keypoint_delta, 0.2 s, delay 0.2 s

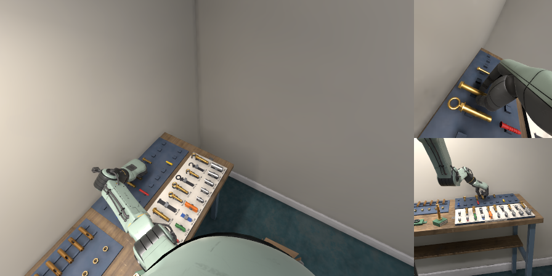R -360 878 511, -14 98 15, 53 -5 84, 2, tips 20 39 148, 21 69 150, 8 52 88, -13 49 78. Base. Camera 910, 0 76 65, 100 0 0

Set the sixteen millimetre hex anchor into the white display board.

R503489497502500504497501496t501514496i503485494m500500494r500500494 B500500500
